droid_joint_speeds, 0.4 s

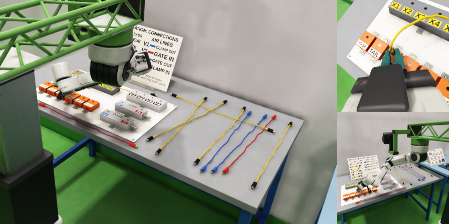R joints -12 72 -118 111 14 -78 103, 622 502 916, 54 47 -70, 66 -75 0, 15. Torso joints 478. Base. Camera -558 -688 1813, 76 39 -53, 50 -86 8

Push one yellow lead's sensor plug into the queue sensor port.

[-0.01, 0.01, -0.04, -0.03, -0.01, 0.03, 0.04, 1.00, -0.002, 0.000, 0.000, 0.000]
